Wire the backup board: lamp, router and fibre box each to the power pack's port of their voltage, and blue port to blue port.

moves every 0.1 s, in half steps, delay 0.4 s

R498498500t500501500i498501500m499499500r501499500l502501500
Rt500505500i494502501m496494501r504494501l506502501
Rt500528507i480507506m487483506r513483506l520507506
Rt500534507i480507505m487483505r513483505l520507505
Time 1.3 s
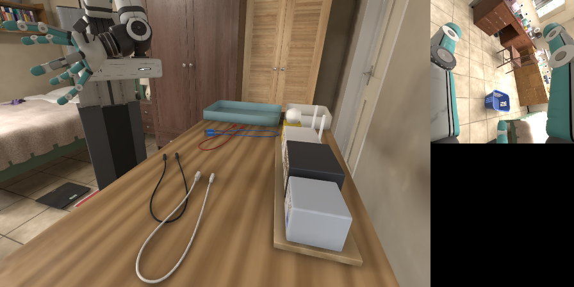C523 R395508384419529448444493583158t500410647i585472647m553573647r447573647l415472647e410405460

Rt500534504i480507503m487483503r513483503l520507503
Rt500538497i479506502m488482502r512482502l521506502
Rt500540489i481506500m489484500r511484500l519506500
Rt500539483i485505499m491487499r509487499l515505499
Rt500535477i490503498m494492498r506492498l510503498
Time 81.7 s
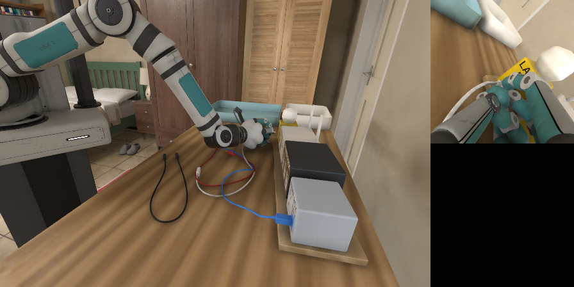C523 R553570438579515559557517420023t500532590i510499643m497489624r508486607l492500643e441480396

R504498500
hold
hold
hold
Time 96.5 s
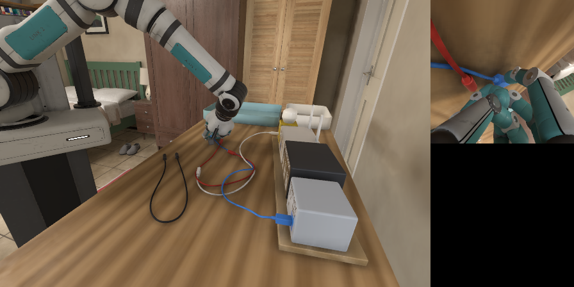C523 R499576444476574562474433570023t500532589i517495647m497489624r508486607l483494647e433467397

Ri483505489l517505489
Ri483504488l517504488
Rl518502488
Rl518500489
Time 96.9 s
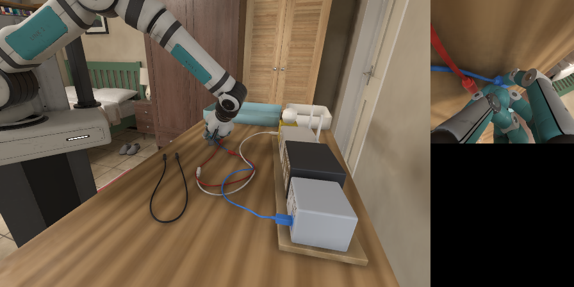C523 R499577444476574562474433570024t500532590i512496645m497489624r508486607l487496645e433467397

hold
hold
Rl517501489
hold
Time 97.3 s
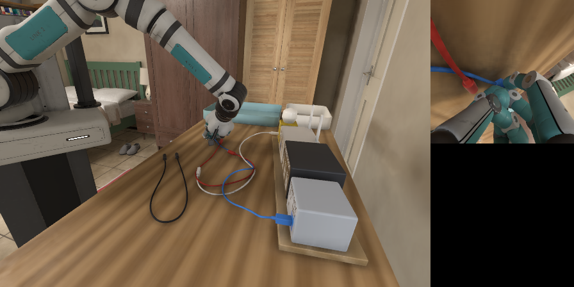C523 R499577444476574562474433570023t500532589i512499643m497489624r508486607l488499644e433467397

hold
R494480499500502502500
R491462495500506504500
R493462493503514512500
R497472492506524519500
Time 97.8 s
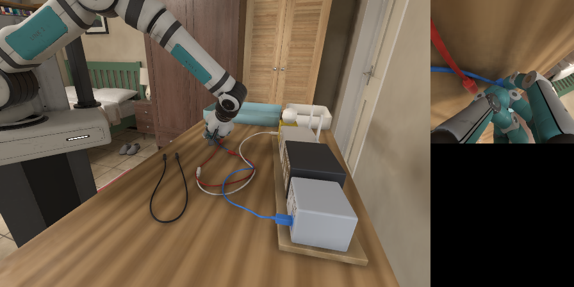C523 R499577444476574562474433570024t500532590i512499643m497489624r508486607l488498644e433467397

R503478490508530521500
R507478485508530521500
R509480485508528521500
R508482483510530521500
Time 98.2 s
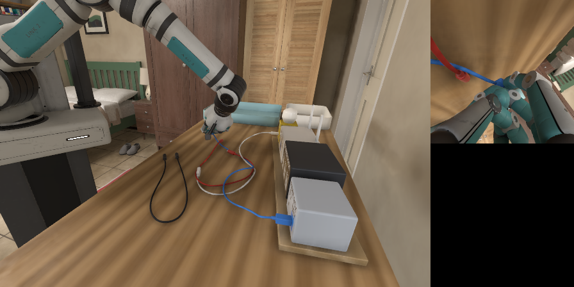C523 R498571444477573564480432570023t500532589i512499643m497489624r508486607l488498644e431464396

R510484483510530521500
R512484481510530521500
R516486480512530521500
R518488478512530519500
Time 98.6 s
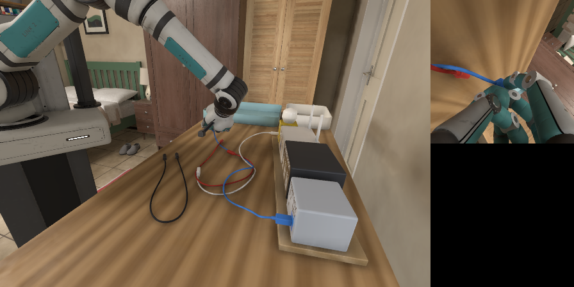C523 R500567441480565573507427568024t500532590i512499643m497489624r508486607l488499644e431464392

R518488476512530519500
R518488476512530519500
R520492476512530519500
R522492476514530517500
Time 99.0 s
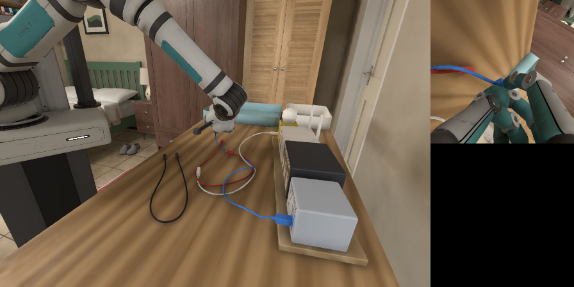C523 R504563437490555583536425555023t500532589i512500643m497489624r508486607l488499644e431464388

R522492476514530517500
R522494476514530519500
R524496475516530518500
R526496475516530516500
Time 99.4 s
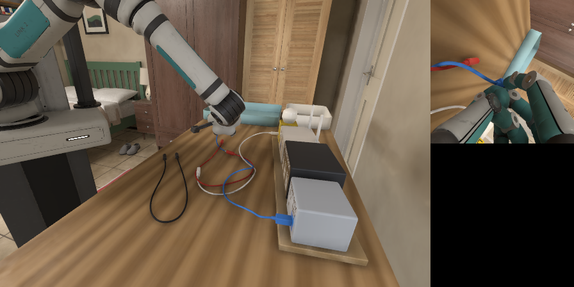C523 R509561432501547588557427538024t500532589i512500643m497489624r508486607l488498644e431464384

R526498475516530516500
R524498475516530516500
R524498477518528518500
R524498477518528518500
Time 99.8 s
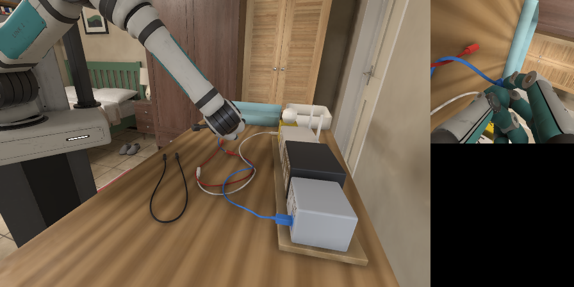C523 R515560426516538591573433515023t500532589i512500643m497489624r508486607l488498644e431465380

R526500477518528516500
R524502477518528516500
R524504477520528518500
R524504479520528518500
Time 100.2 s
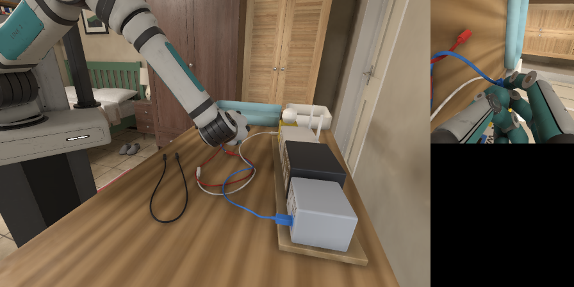C523 R521560421531530590582443491024t500532589i512500643m497489624r508486607l488498644e432467377

R522504482520528518500
R522504482520526518500
R520504484520526518500
R520506484520526518500
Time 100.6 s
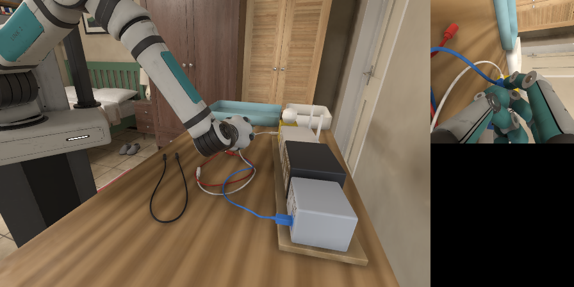C523 R527561416546522586584457466024t500532590i512500643m497489624r508486607l488498644e433469375

R519506488520526518500
R519508488522524518500
R517508490522524518500
R515508490522524520500
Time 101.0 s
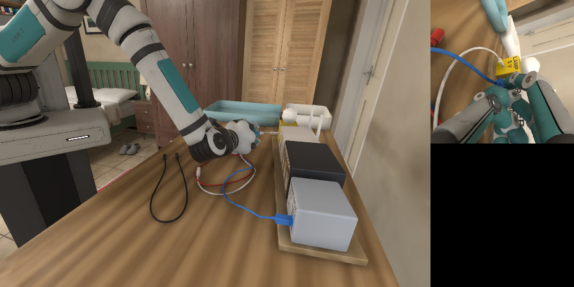C523 R533562412559517579580475445023t500532589i512500643m497489624r508486607l488498644e434470375

R512508495522522520500
R510508497520520518500
R508506497516516514500
R506502497511512509500
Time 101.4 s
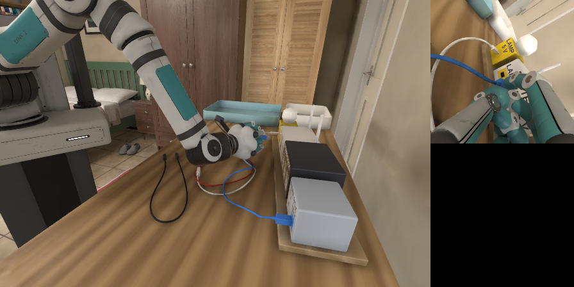C523 R538564409571514569570496429024t500532590i512500643m497489624r508486607l488498644e435472376

R502500500507508505500
hold
hold
hold
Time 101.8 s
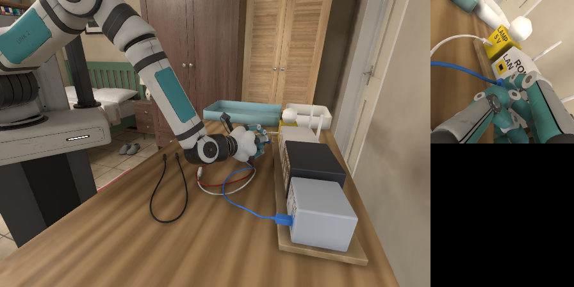C523 R541566408577515562560515421023t500532589i512500643m497489624r508486607l488498644e436472378

R507508505
R515516510
R517512508
R514504503
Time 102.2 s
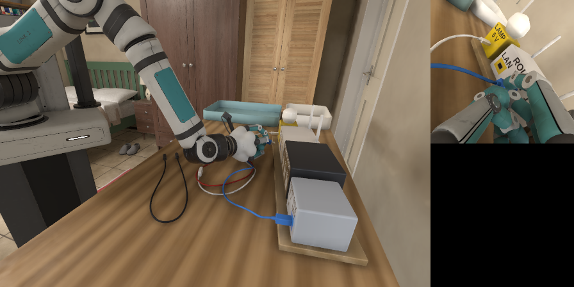C523 R541566408579515560558517420024t500532590i512500643m497489624r508486607l488498644e436472378

R510498499
R506498499
R506496499
R506498499
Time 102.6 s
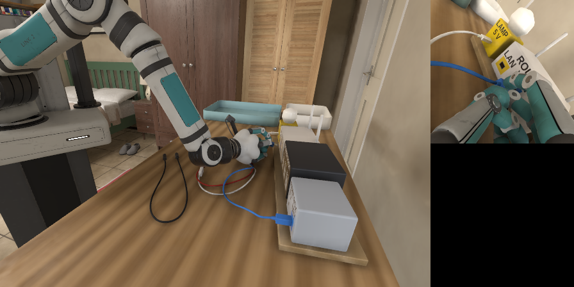C523 R544569409579515560558517420023t500532589i512500643m497489624r508486607l488498644e438475379

R504498498
R502498498
R504500500503502506500
R504502500507504509500
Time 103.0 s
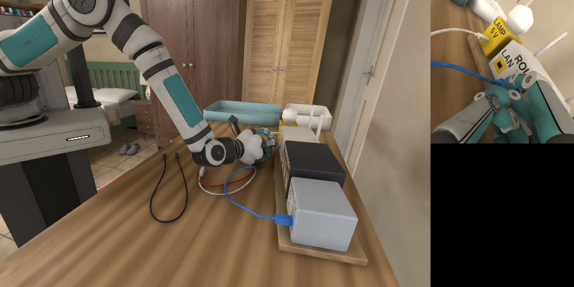C523 R546569409579515560558517420024t500532589i512500643m497489624r508486607l488498644e439476379

R502504500511508511500
R502506500511510511500
R502508500507508507500
R502508500
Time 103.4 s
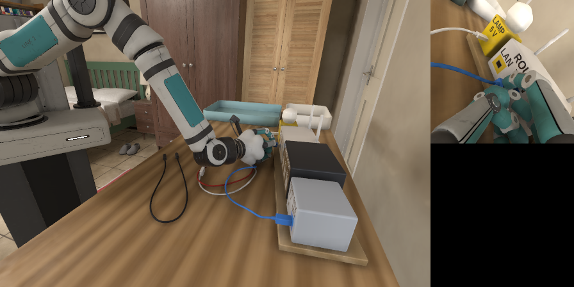C523 R547570409579516560557520420024t500532589i511498643m497489624r508486607l488498644e439477379

R500498504
R501492506
R500496498
R499504490
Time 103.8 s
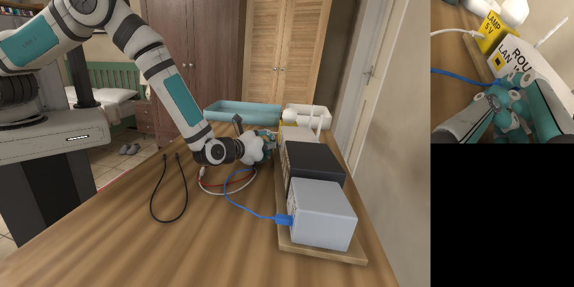C523 R548571408581517556551528419024t500532589i511496643m497489624r508486607l487499644e439476380

R502502500
R503498512
R500496504
R499494490
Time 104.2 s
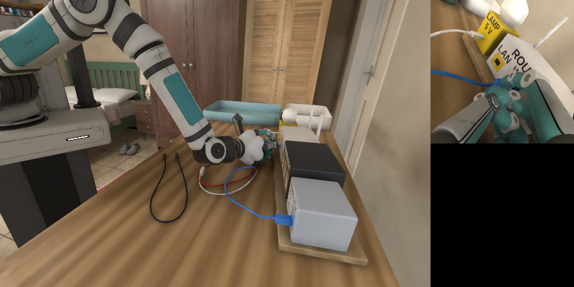C523 R548570409581517556551528418024t500532590i510496643m497489624r508486607l487499644e439476380

R501500494
R503504506
R503498506
R502492502
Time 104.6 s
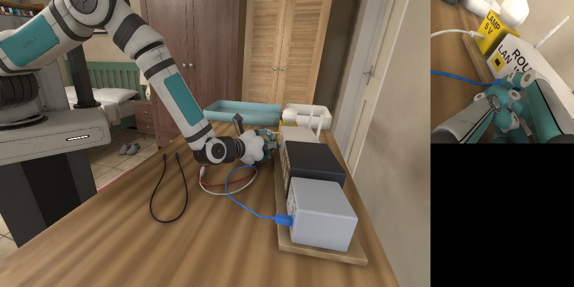C523 R548570408581517556551528418024t500532589i510496643m497489624r508486607l487499644e439476380

R502498496
R501506494
R502502498
R502498502
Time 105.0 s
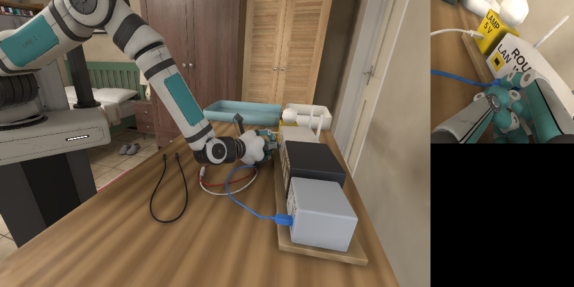C523 R548571409581517556551528418024t500532590i510496643m497489624r508486607l487499644e439476380

hold
R502498502
hold
hold
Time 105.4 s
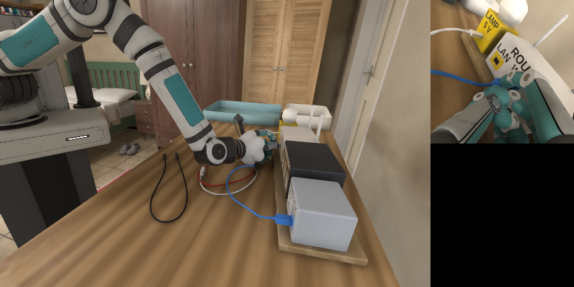C523 R548571408581517556551528418023t500532589i510495643m497489624r508486607l487498644e439477380

R504502500
R506504497
R506498499
R506492501
R504496496
R503502490
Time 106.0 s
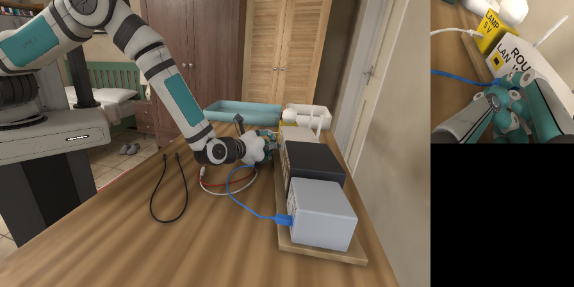C523 R549571408581517556551528419024t500532590i510495643m497489624r508486607l487498644e439477380

R504500500
R505498510
R504496504
R503494490
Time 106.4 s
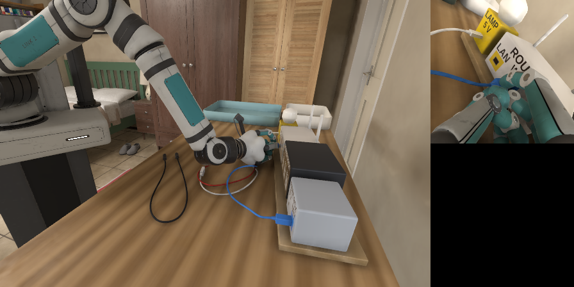C523 R549571408581518556551528419024t500532589i510494642m497489624r508486607l487498644e439477380

R503500494
R505504506
R505498506
R504492502
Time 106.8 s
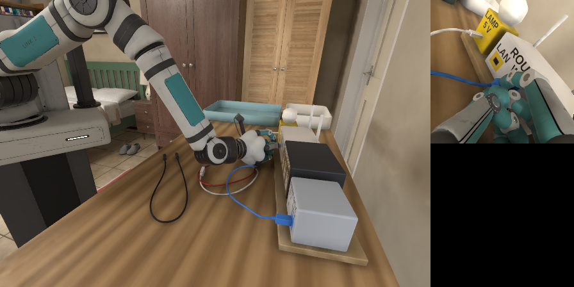C523 R549571408581518556551528419024t500532590i510495642m497489624r508486607l487498644e439477380

R504498496
R503504494
R504502496
R504498500
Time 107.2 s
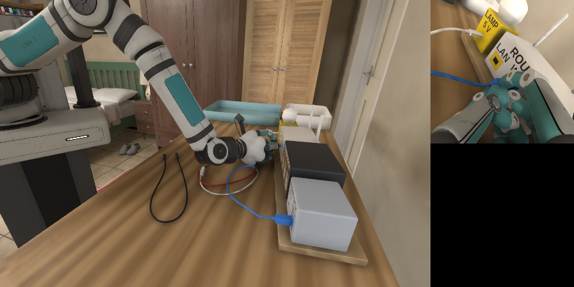C523 R549571408581518556551528419023t500532589i510495642m497489624r508486607l487498644e439477380

R504498502
hold
hold
R504502500
R506502497
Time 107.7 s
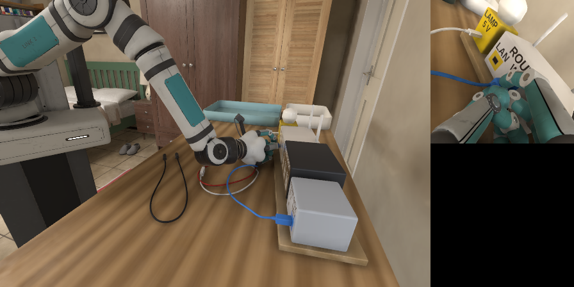C523 R549571408581518556551528419024t500532590i510494643m497489624r508486607l487497644e439477380

R506496501
R506490501
R506494495
R503500490
R506500499
R507496509
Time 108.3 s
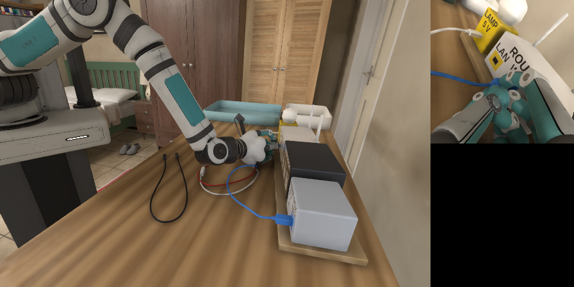C523 R549571408581518556551528419024t500532589i509494642m497489624r508486607l486498644e439477380

R504494502
R503494490
R504498496
R507502505
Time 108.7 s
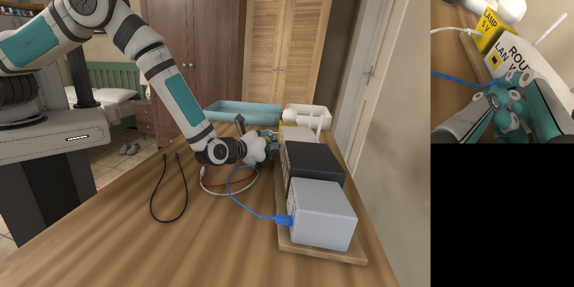C523 R549571408581518556551528419024t500532590i509494642m497489624r508486607l486498644e439477379

R505496506
R504490500
R504496496
R503504492
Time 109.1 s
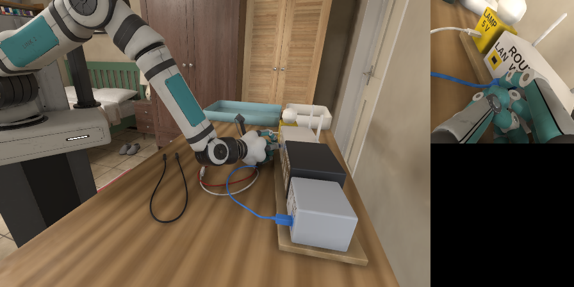C523 R549571408581517556551528419024t500532589i509494642m497489624r508486607l486498644e439477379

R504500496
R504496500
R504496502
hold
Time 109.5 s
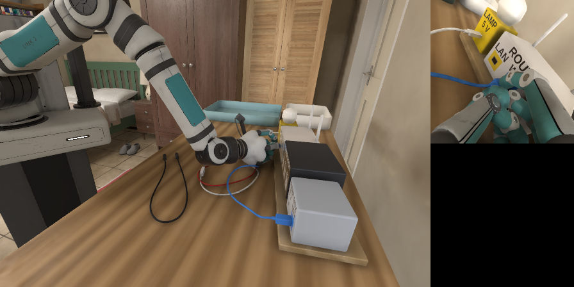C523 R549571408581517556551528419024t500532590i509494642m497489624r508486607l486498644e439477380

hold
R504500500
R506502499
R506496503
R506490503
R506494497
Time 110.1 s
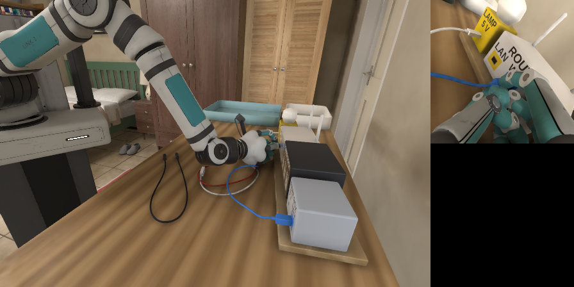C523 R550571407581518556551528419024t500532589i509494642m497489624r508486607l486498644e439477379

R503500490
R506498499
R507496509
R504494502
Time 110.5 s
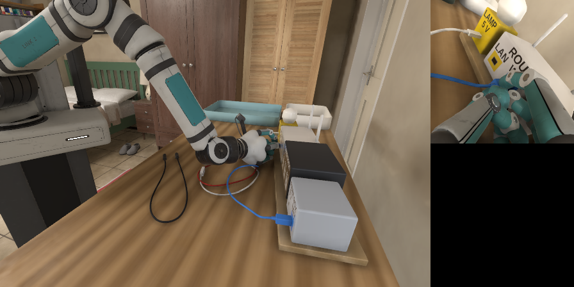C523 R550570408581518556551528419024t500532590i509495642m497489624r508486607l486498644e439477380

R503492490
R504498496
R507502505
R505496506
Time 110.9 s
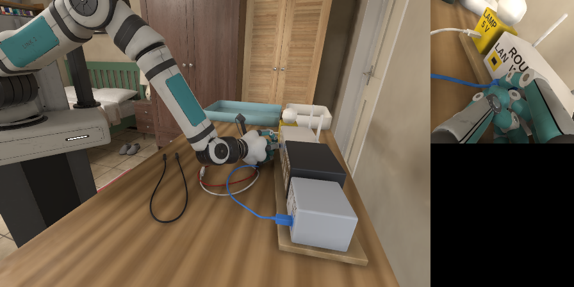C523 R550570408581518556551528419024t500532589i509495642m497489624r508486607l486498644e439477380

R504490500
R504496496
R503504494
R504500496
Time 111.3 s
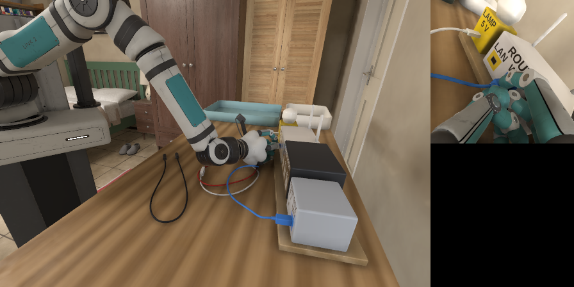C523 R550571408581518556551528419024t500532590i509494642m497489624r508486607l486498644e439477380

R504496500
R504496502
hold
hold
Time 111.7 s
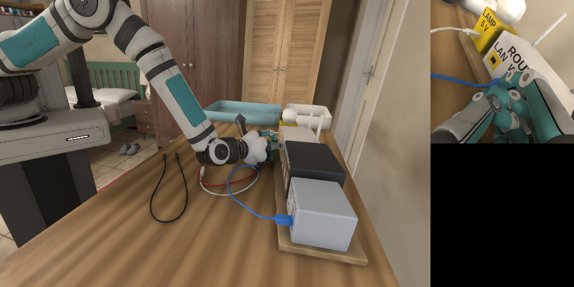C523 R550571407581517556551528419024t500532589i509494642m497489624r508486607l486497644e439477379

R504500500
R504502500
R504496502
R506488503
R504492498
R503500490
R504500500
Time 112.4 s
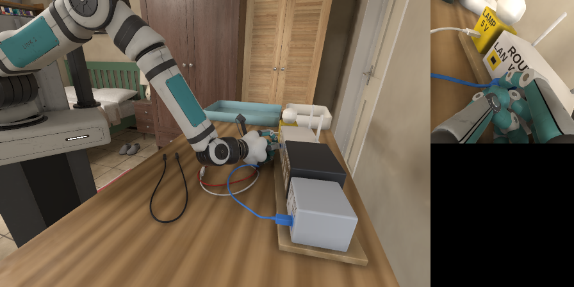C523 R550571407581517556551528419024t500532590i509494642m497489624r508486607l486498644e439478379

R505496512
R501494508494500501500
R496492498490500501500
R496494496492500501500
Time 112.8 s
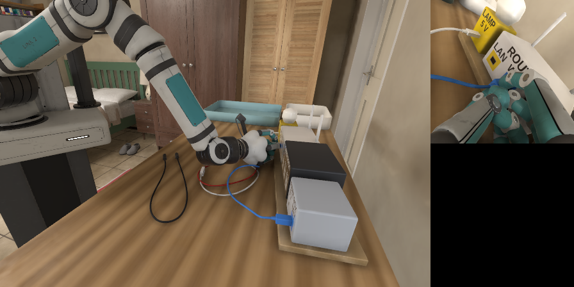C523 R550571407581518556551528419024t500532589i509494642m497489624r508486607l486498644e439477379

hold
hold
hold
hold
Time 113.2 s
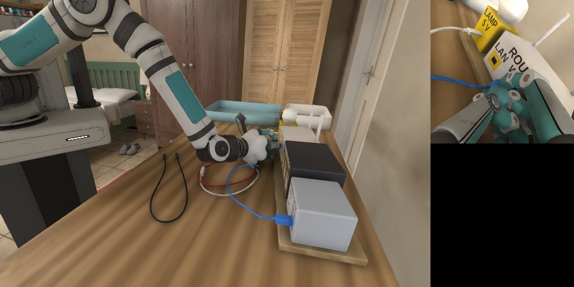C523 R550570408581520556551526418024t500532590i509496642m497489624r508486607l486499644e438476380

Ri508497500l493498499
Rl492497500
Ri508497500l492497500
Ri509497501l492497500
Ri504499501l495498500
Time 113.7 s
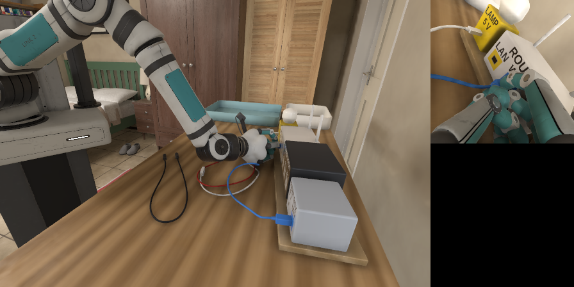C523 R550570408580521555551524417024t500532589i509496642m497489624r508486607l486499644e438475380

Rl498500500
Ri499501500l501502501
R494502503l505504501
Rl508505500
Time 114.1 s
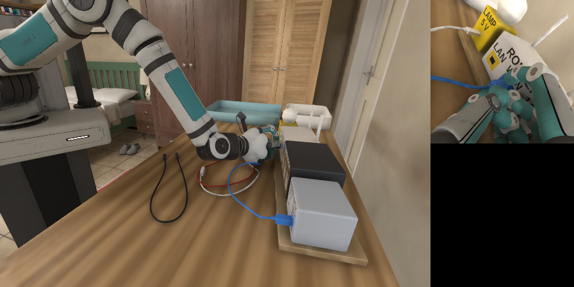C523 R550569407581521555550524417024t500532590i519492642m497489624r508486607l479496643e438475380

Rl508505500
Rl506502499
Rl503499498
Rl498495498
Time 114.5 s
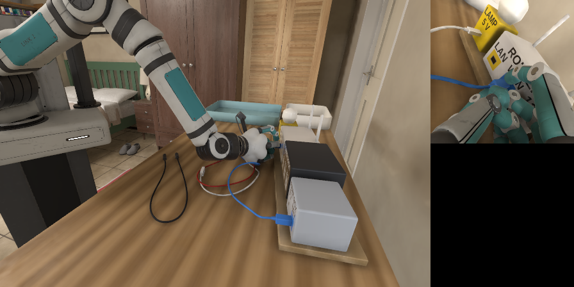C523 R550570407580522555550525417024t500532589i519493642m497489624r508486607l481498645e438475380

R496496496496500500500l493492500
R491496491492500501500l494491499
R488496485486500501500l494493499
R484496480482500504500l497499499
R474490479486500501500l500506500
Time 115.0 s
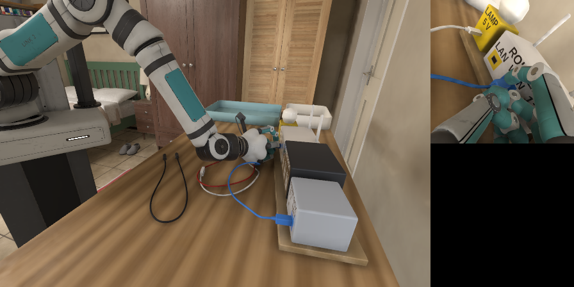C523 R550570407581521555550524417024t500532590i519493642m497489624r508486607l483500645e438475380

R466484479494498499500l504513500
R466482481491488491500i498501502l507507500
R468486483484478486500i496502502l506500501
R470488483480474482500l503495503
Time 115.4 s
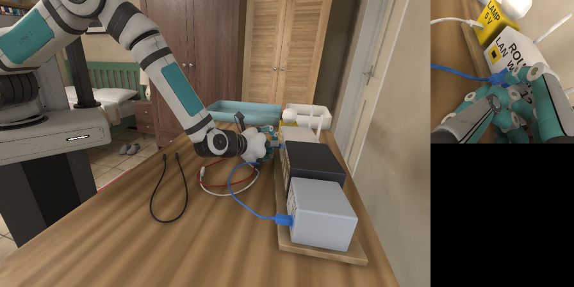C523 R548570405580528553550518415024t500532589i519493642m497489624r508486607l478491643e436471379

R468490485478474482500i498501502
R466490485480474482500
R464490484480474480500l501499500
R462490482480474480500i500500501
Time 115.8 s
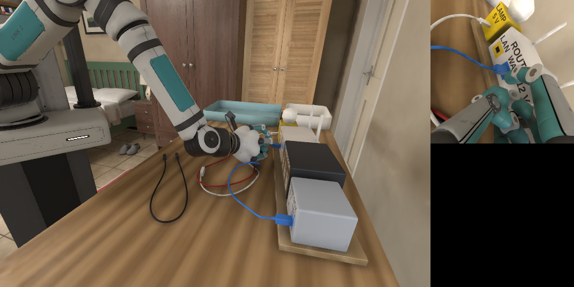C523 R541567400577528557557508418024t500532590i517494644m497489624r508486607l483500644e433468376

R460490482480474482500
R460490484480474482500
R460492482480474482500
R460492482478472482500
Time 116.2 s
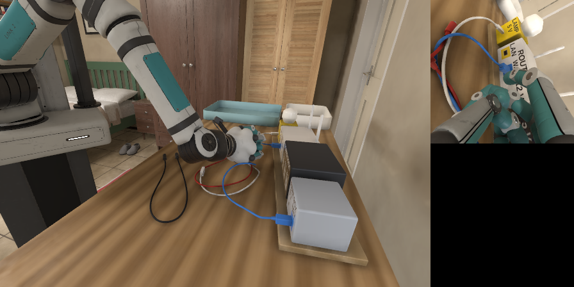C523 R534565397569527567571487431024t500532589i516495646m497489624r508486607l484496647e431467371

R458492482478472482500
R458492482480474482500
R458494482480474482500
R458494484480474482500
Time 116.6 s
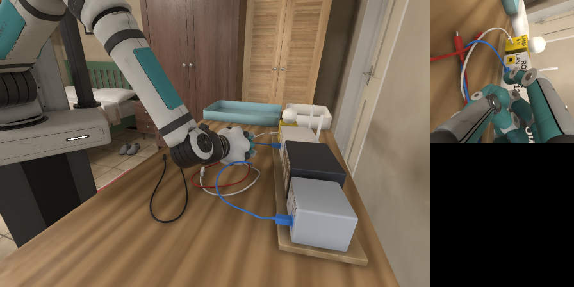C523 R527564394561529574579469447024t500532589i516495647m497489624r508486607l484495647e428465367

R458494484480474482500
R460496482480474482500
R460496484480474482500
R462496486480474482500
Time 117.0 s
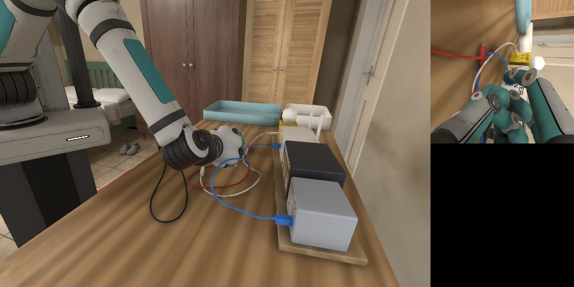C523 R517563390549534580582450472024t500532589i516495647m497489624r508486607l484495646e425463364

R462496486478474482500
R462496486478474482500
R464496486480474480500
R467500487480474482500
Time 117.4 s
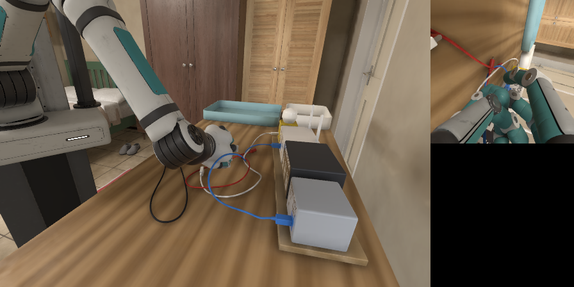C523 R508563386538540583577437496024t500532589i516495647m497489624r508486607l484495646e423461362

R469500489480474482500
R471500491478474482500
R473500491478474482500
R475500493480474482500
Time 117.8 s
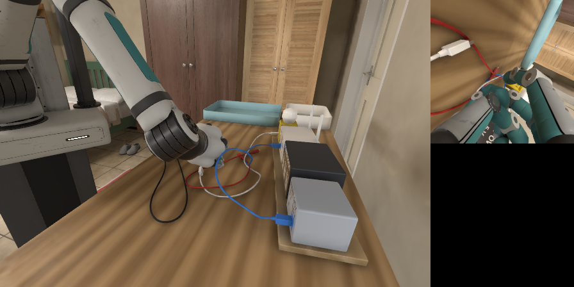C523 R501563383528549583566428520024t500532590i516495647m497489624r508486607l484495646e419458362

R477502492480474482500
R481504494478474482500
R485502495478474482500
R488502497480474482500
